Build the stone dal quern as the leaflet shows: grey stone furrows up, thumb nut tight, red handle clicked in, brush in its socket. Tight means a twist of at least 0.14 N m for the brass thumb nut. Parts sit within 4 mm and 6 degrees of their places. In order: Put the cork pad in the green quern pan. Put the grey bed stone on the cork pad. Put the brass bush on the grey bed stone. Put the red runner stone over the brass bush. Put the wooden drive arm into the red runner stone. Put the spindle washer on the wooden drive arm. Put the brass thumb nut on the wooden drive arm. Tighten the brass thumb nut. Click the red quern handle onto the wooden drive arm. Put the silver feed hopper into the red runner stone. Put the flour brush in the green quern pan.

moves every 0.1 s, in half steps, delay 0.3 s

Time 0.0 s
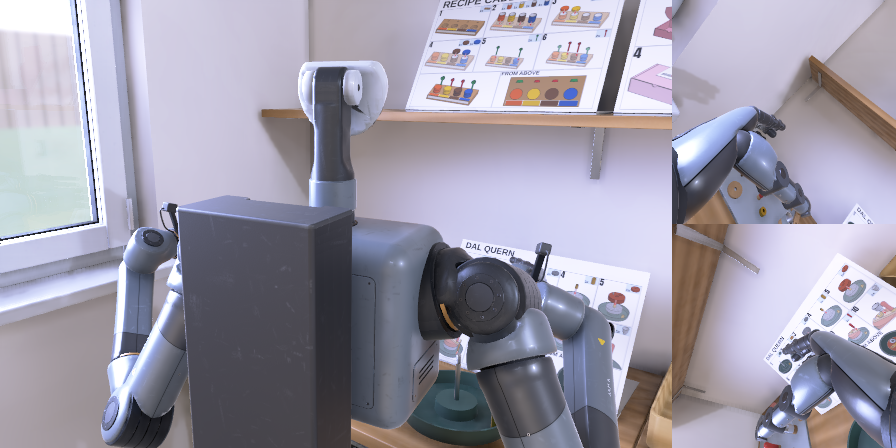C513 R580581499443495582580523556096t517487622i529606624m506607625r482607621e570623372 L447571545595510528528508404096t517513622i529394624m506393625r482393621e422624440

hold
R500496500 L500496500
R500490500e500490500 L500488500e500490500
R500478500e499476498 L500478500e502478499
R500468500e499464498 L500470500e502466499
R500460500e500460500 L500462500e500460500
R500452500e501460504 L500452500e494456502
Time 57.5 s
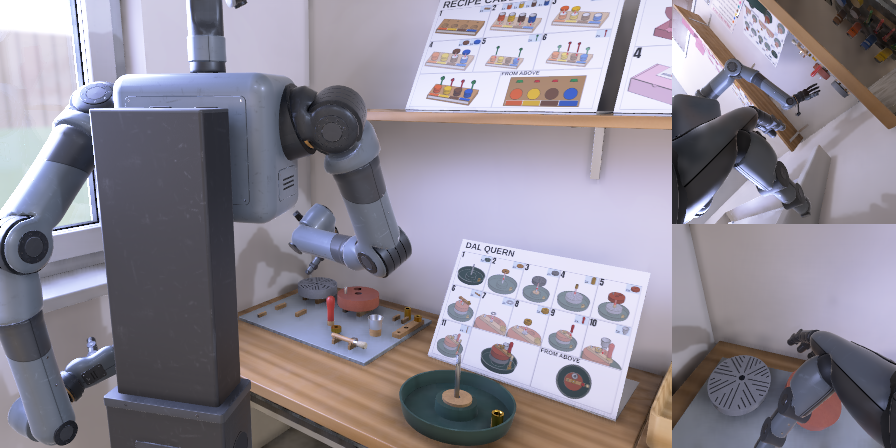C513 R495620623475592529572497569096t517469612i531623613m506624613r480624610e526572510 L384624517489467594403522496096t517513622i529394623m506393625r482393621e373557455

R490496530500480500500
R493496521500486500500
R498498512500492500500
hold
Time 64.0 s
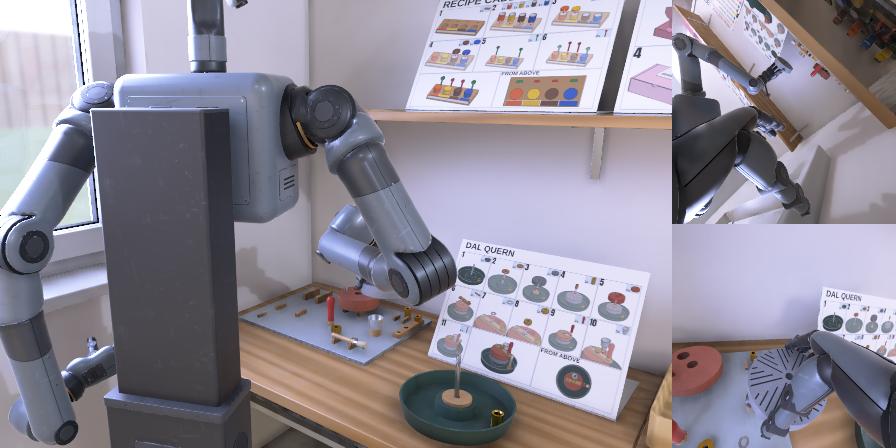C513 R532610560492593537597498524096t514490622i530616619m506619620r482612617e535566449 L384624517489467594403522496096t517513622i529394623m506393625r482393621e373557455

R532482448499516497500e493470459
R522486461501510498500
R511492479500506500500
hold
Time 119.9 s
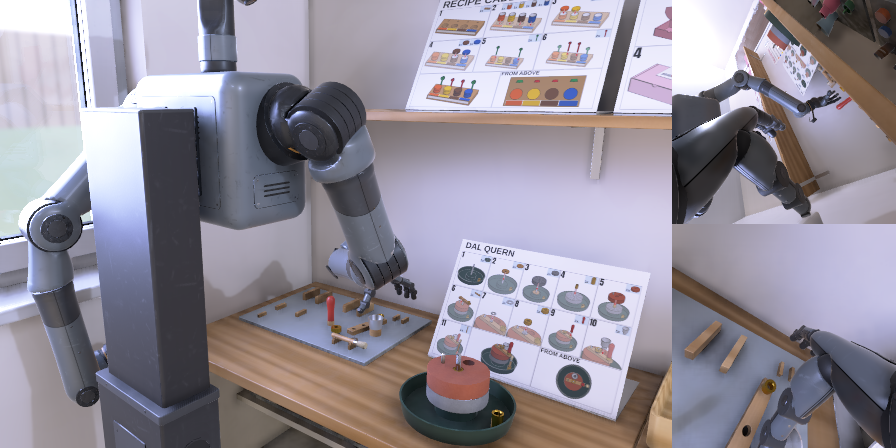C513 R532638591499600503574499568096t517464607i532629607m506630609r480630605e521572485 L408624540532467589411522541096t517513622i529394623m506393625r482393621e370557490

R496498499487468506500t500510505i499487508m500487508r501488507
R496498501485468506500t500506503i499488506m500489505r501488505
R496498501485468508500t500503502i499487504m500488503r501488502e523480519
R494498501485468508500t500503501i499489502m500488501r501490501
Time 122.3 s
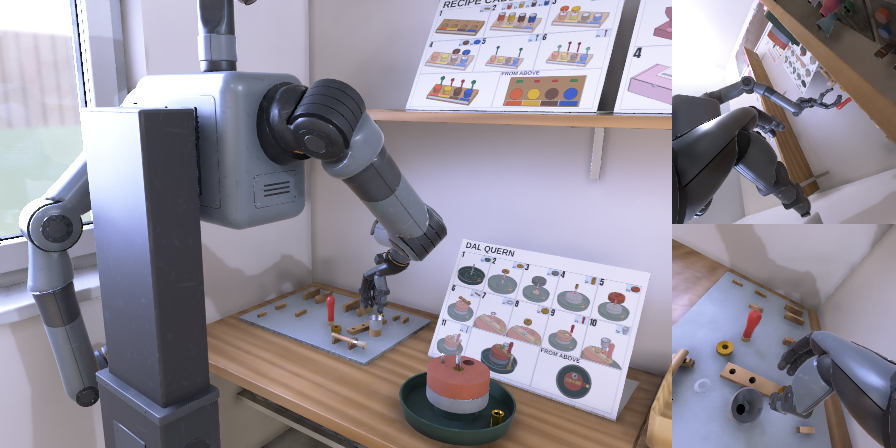C513 R526636588494600493442502581036t517521623i526573624m506574625r485575621e539559490 L408624540532467589411522541096t517513622i529394623m506393625r482393621e370557490

hold
hold
R500498500500500500500
hold
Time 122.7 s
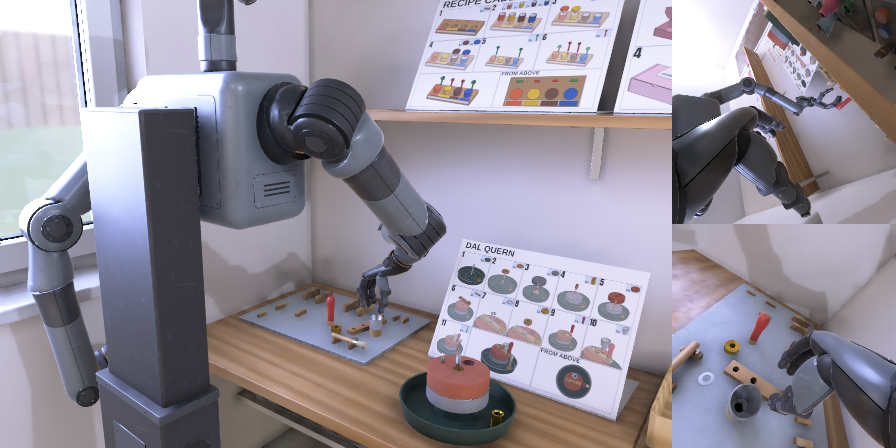C513 R526636588491600496433497574039t517519623i526574624m506575625r485575621e539559491 L408624540532467589411522541096t517513622i529394623m506393625r482393621e370557490

hold
hold
hold
R502518498
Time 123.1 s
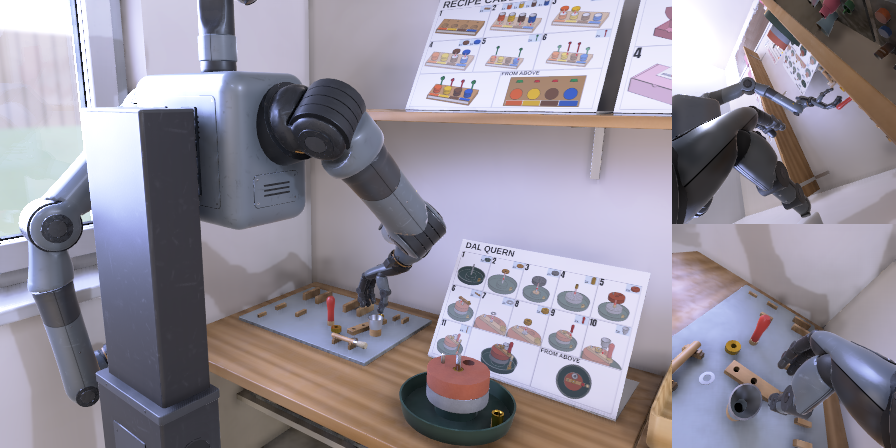C513 R526636588491600496433497574039t517519623i526574624m506575625r485575621e539559491 L408624540532467589411522541096t517513622i529394623m506393625r482393621e370557490

R502536498
R500542498
R500538500
R500530500
R498520498
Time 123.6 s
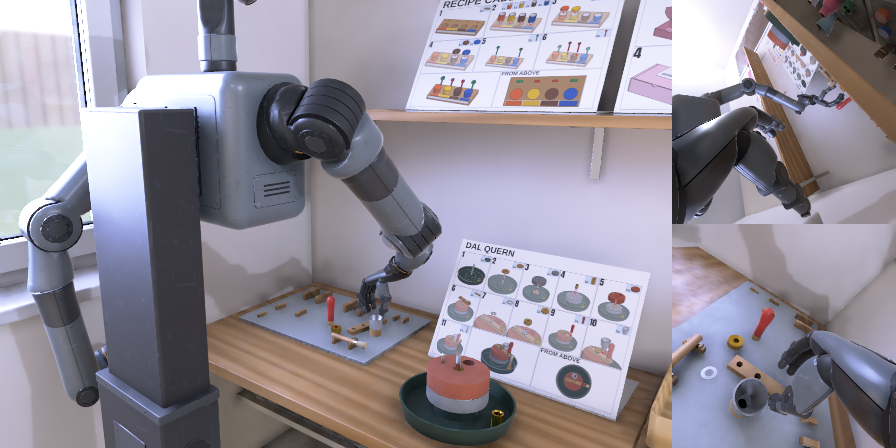C513 R526642587491600496433497574039t517519623i526575624m506575625r485575621e536559494 L408624540532467589411522541096t517513622i529394623m506393625r482393621e370557490

hold
hold
hold
hold
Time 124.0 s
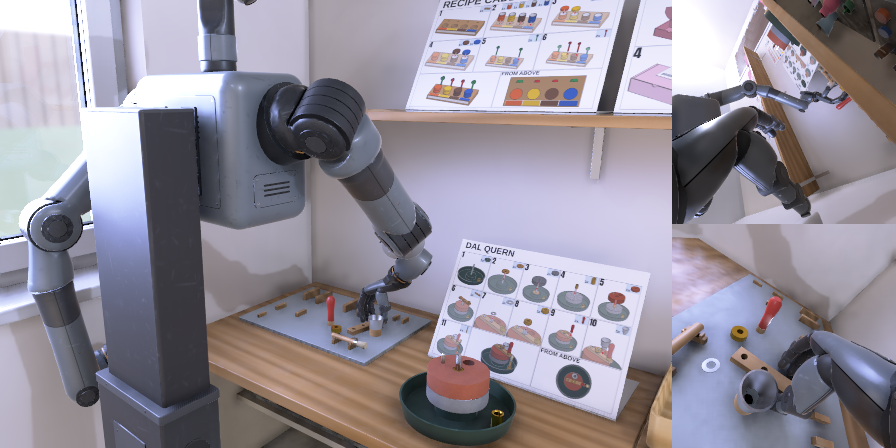C513 R525647587491600496433497574039t517519623i526575624m506575625r485575621e533559496 L408624540532467589411522541096t517513622i529394623m506393625r482393621e370557490

hold
R500502500
R500504500
hold
R500504500
hold
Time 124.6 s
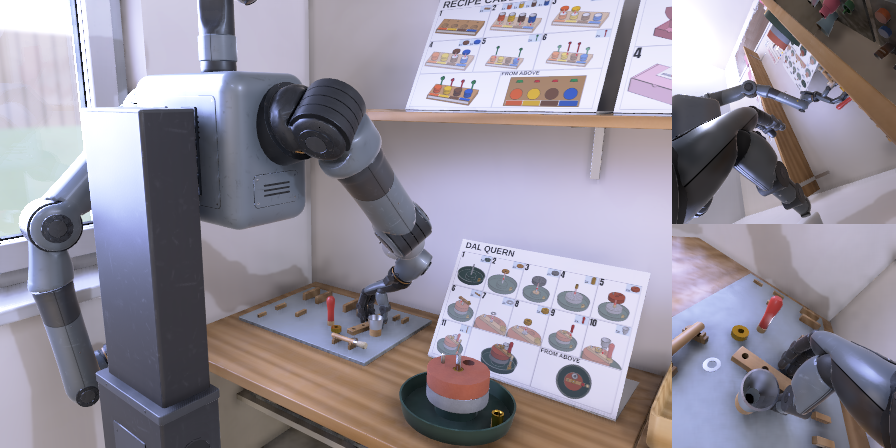C513 R526647587491600496433497574039t517519623i526575624m506575625r485575621e533559497 L408624540532467589411522541096t517513622i529394623m506393625r482393621e370557490

R500502500
Rt499500500
hold
hold
Rt499505500i500496500m500495500r500495500
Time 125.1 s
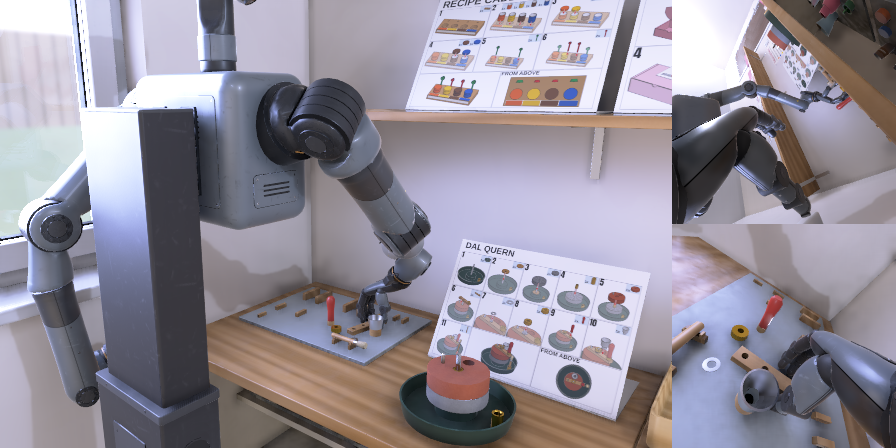C513 R526647587492600496433497574040t517519623i526575624m506575625r485575621e533559497 L408624540532467589411522541096t517513622i529394623m506393625r482393621e370557490

hold
Ri500496500m500495500r500495500
Rt500504500i500496500m500495500r500495500
Rt500504500i500496500m500495500r500495500
Rt500505500i500496500m500495500r500495500
Rt500505500i500496500m500495500r500495500
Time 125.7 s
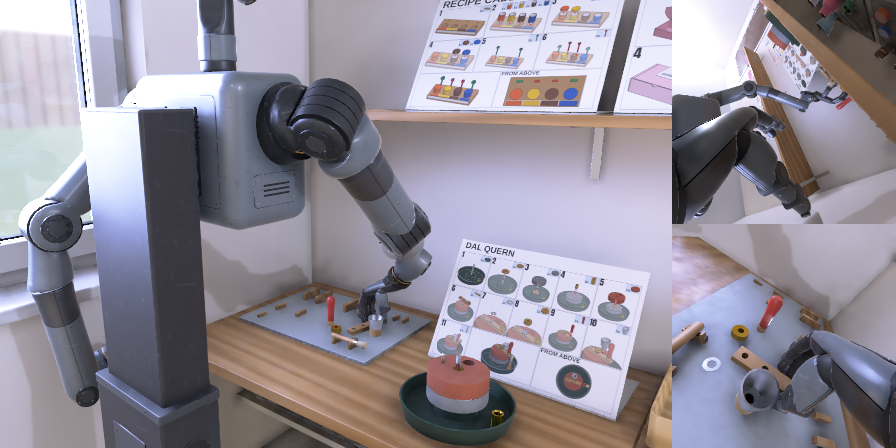C513 R526647587492600496433497574032t517522624i526570624m506570625r485570621e533559497 L408624540532467589411522541096t517513622i529394623m506393625r482393621e370557490

Rt500505500i500496500m500495500r500495500
Rt500505500i500496500m500495500r500495500
Rt500502500i500499500m500499500r500495500
Rt501509498i500497499m500498499
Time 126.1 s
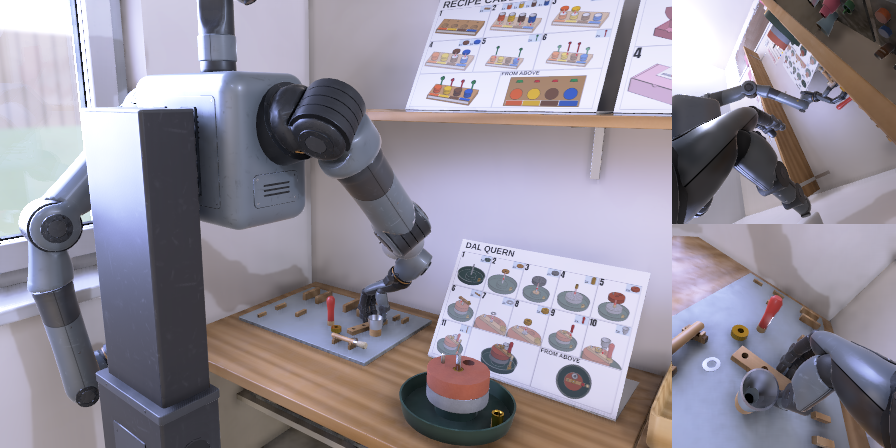C513 R526647587492600496433497574023t517525624i525565625m506564625r486564621e533559497 L408624540532467589411522541096t517513622i529394623m506393625r482393621e370557490

Rt501517495i499493498m500496498r500498499
Rt502522493i499490497m500494497r500497499
hold
Ri499488497m500493498
